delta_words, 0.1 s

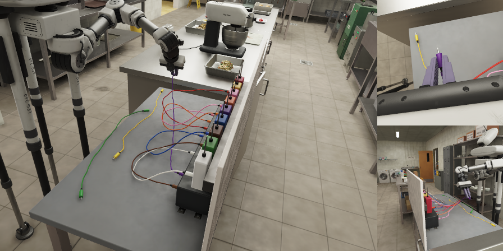R -23 523 1265, 13 82 55, 97 1 -24, 10. Base. Camera 717, 5 55 84, 100 -9 0

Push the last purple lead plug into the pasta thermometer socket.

R left 42 up 37 near 16 cw 6 close 10 B500500500
